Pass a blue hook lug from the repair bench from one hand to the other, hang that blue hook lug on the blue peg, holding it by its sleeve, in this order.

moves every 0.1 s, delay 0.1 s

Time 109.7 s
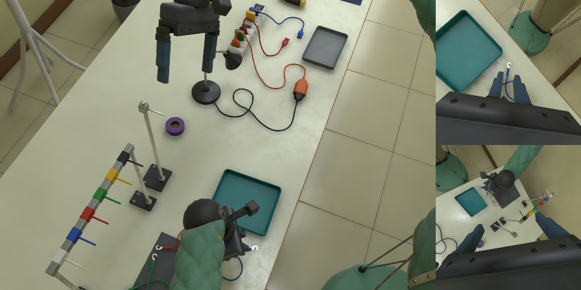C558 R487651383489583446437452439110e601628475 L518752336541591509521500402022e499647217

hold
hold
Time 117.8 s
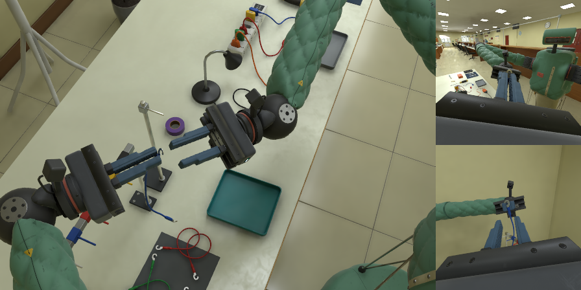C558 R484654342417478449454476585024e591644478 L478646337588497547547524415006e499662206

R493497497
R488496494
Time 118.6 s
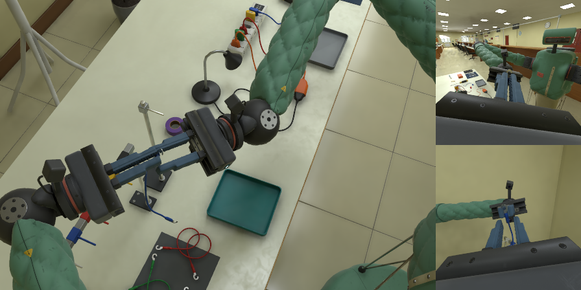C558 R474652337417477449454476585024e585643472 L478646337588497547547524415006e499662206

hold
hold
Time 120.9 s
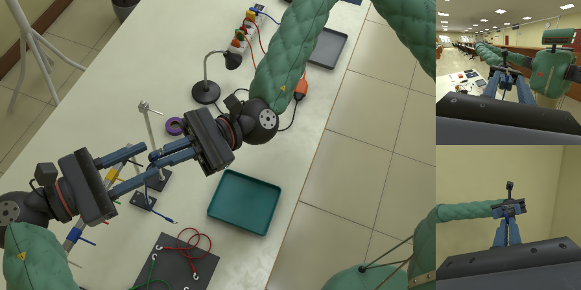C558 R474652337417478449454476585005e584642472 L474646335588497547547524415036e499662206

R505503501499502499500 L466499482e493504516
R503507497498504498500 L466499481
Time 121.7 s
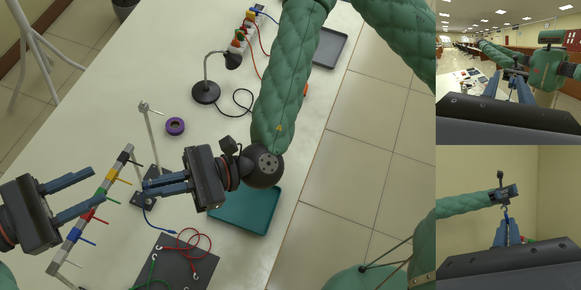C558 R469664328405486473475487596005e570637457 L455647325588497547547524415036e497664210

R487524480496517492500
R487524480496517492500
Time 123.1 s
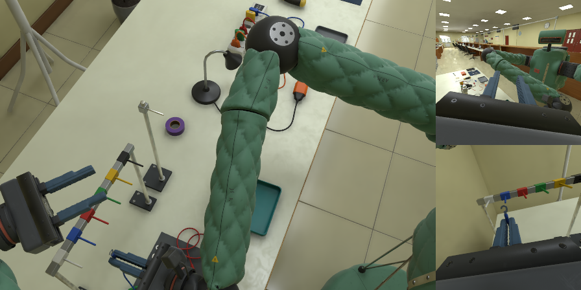C558 R451701312410517540540500592005e534654406 L455647326588497547547524415036e497663210

hold
hold
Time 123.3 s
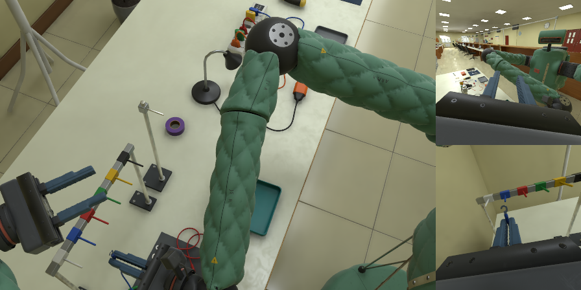C558 R451701312410517540540500592005e534654406 L456647325588497547547524415036e497663210

hold
hold
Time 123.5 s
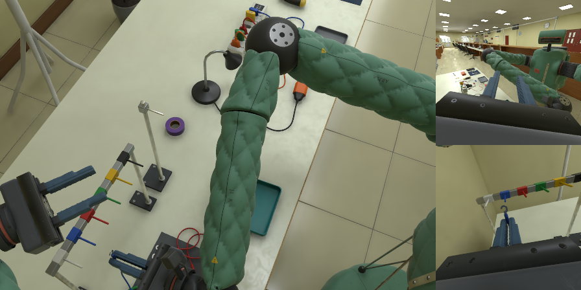C558 R451701312410517540540500592005e534654406 L456647326588497547547524415036e497663210

R501498502
R502497503
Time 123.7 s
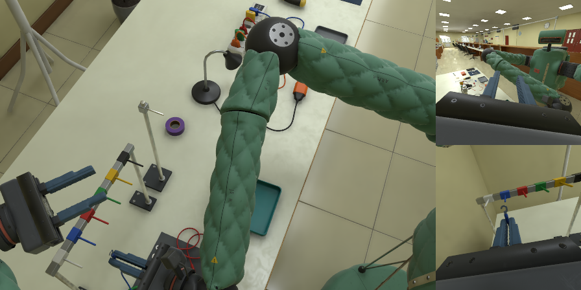C558 R451701312410517540540500592005e534654406 L455647326588497547547524415036e497663210

hold
hold
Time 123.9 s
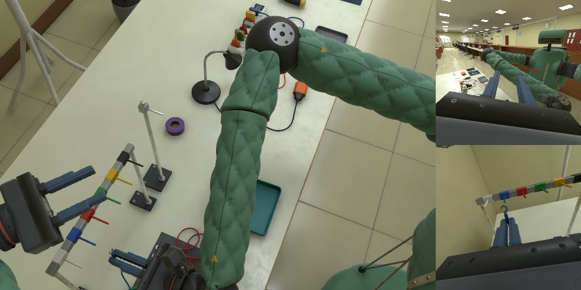C558 R451701313410517540540500592005e534654407 L455647326588497547547524415036e497663210

L502498501
L502498501
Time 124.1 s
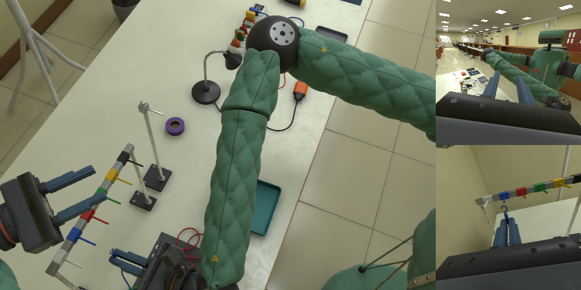C558 R451701313410517540540500592005e534654407 L456647326588497547547524415036e497663210

hold
R500499501
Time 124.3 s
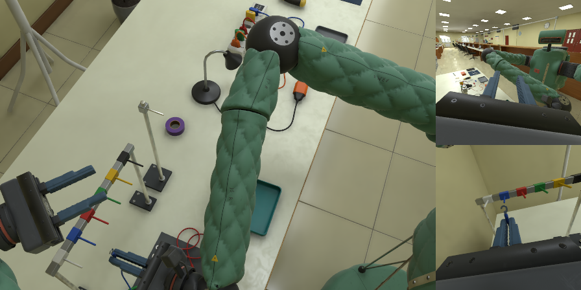C558 R451701313410517540540500592005e534654407 L456647326588497547547524415036e497663211

R497499503
R494499504
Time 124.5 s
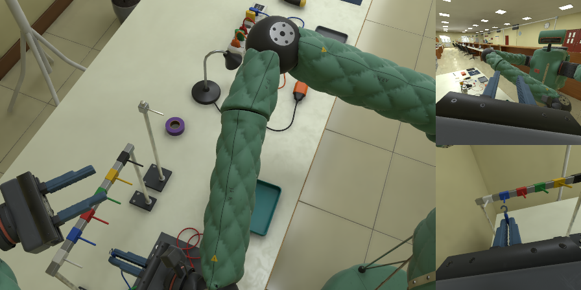C558 R450701313410517540540500592005e534654407 L456647326588497547547524415036e497663211

R490499506
R488499506499500499500
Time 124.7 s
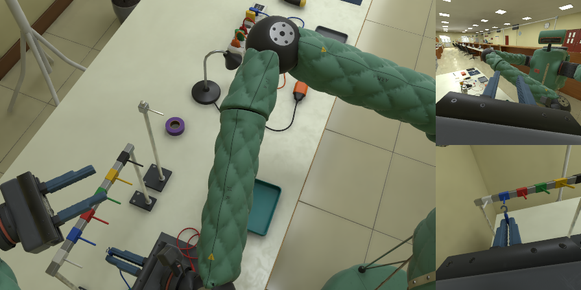C558 R448701314410517540540500592005e534655407 L456647326588497547547524415036e497663211

R489499506
R491498505
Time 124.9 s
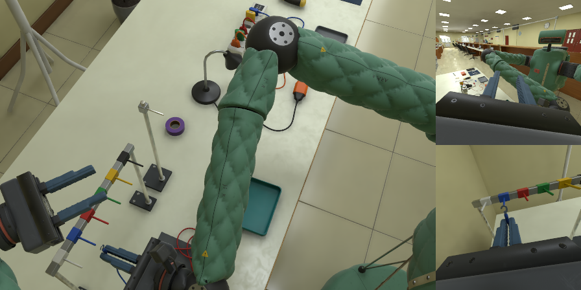C558 R445701315410518540540500591005e534655408 L456647326588497547547524415036e497663211

R492498505
R492498505
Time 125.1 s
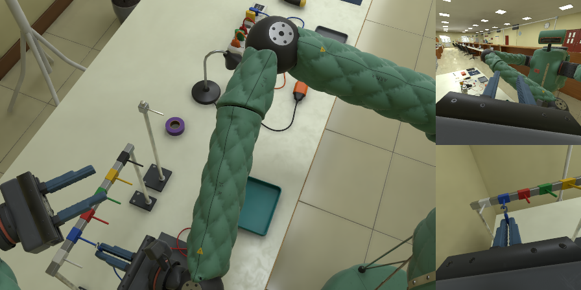C558 R443701316410518540540500591005e534656408 L455647326588497547547524415036e497663210

R490498505
R490498505
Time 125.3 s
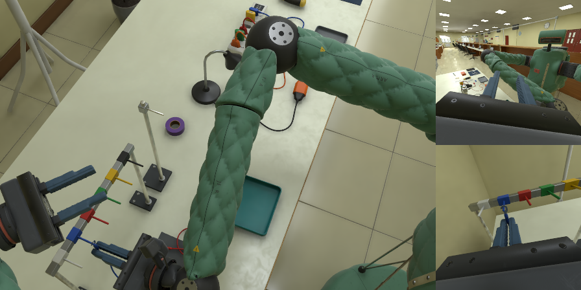C558 R441701317410518540540500592005e534656408 L456647326588497547547524415036e497663210

R493499504
R497500503
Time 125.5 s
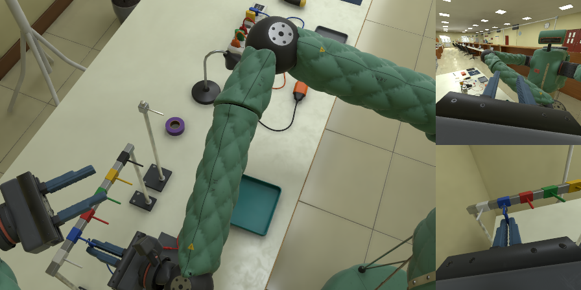C558 R439701318410518540540500591005e534656409 L456647326588497547547524415036e497663210

R500500501
hold
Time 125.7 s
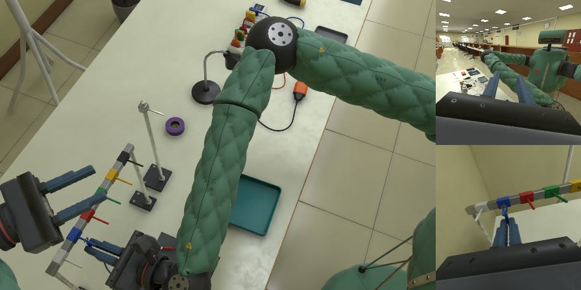C558 R438702318410518540540500592005e534657409 L455647326588497547547524415036e497663210

hold
hold
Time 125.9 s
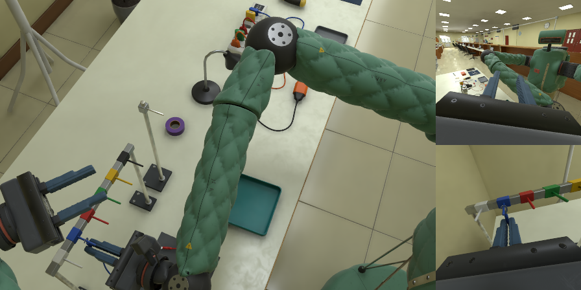C558 R438702318410518540540500592005e534657409 L456647326588497547547524415036e497663210

hold
hold
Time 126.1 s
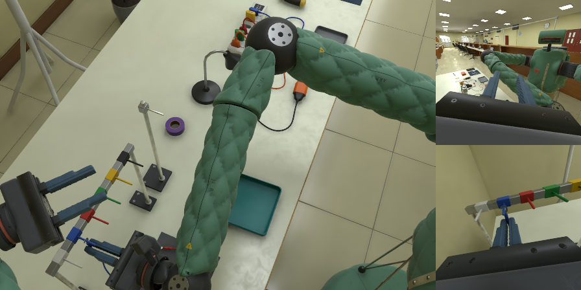C558 R438702318410518540540500592005e534657409 L456647326588497547547524415036e497663210

hold
hold
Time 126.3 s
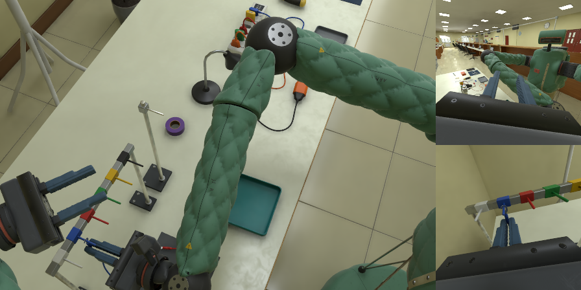C558 R438702318410518540540500592005e534657409 L456647326588497547547524415036e497663210

hold
hold
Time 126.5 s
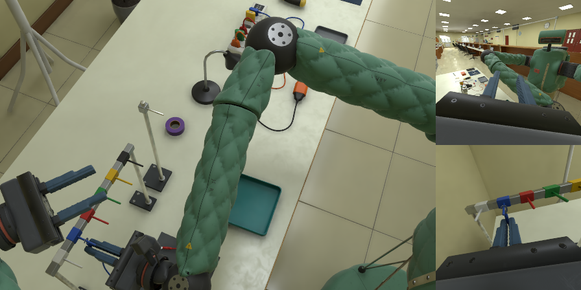C558 R438702318410518540540500592005e534657409 L456647326588497547547524415036e497663210

hold
hold
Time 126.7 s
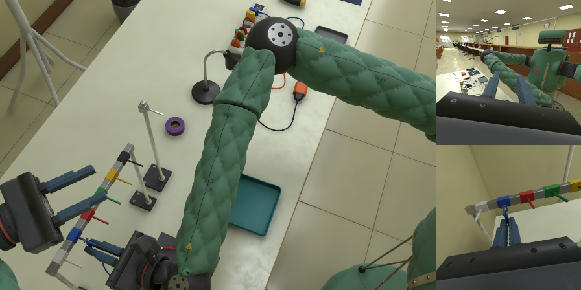C558 R438702318410518540540500592005e534657409 L456647326588497547547524415036e497663210

hold
hold
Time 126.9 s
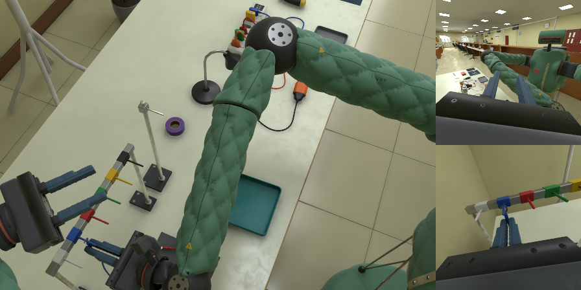C558 R438702318410518540540500592005e534657409 L456647326588497547547524415036e497663210

hold
hold
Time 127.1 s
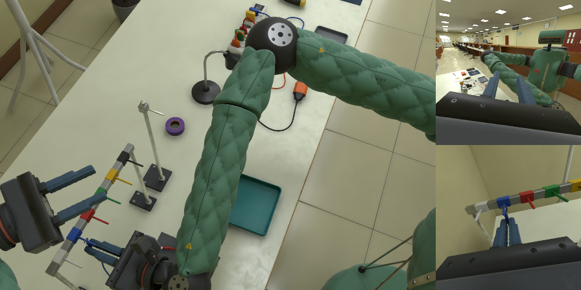C558 R438702318410518540540500592005e534657409 L456647326588497547547524415036e497663210

hold
hold
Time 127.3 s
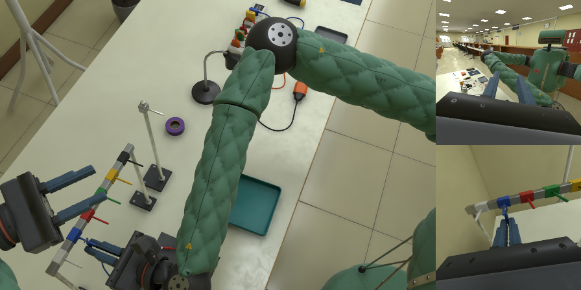C558 R438702318410518540540500592005e534657409 L456647326588497547547524415036e497663210

hold
hold
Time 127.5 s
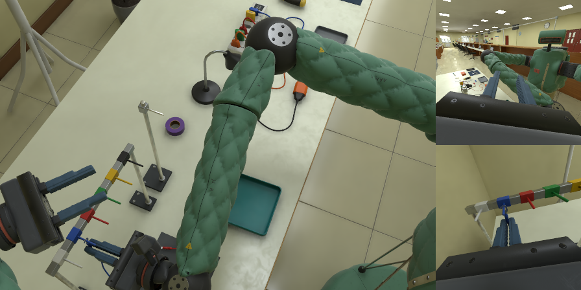C558 R438702318410518540540500592005e534657409 L456647326588497547547524415036e497663210

hold
hold
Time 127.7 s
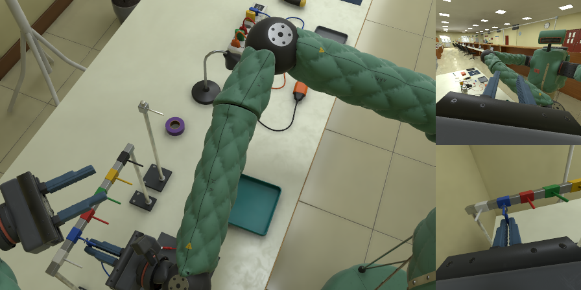C558 R438702318410518540540500592005e534657409 L456647326588497547547524415036e497663210

hold
hold
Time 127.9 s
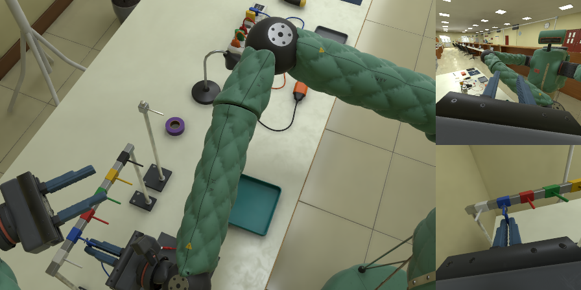C558 R438702318410518540540500592005e534657409 L456647326588497547547524415036e497663210

R501498501500500500525
hold
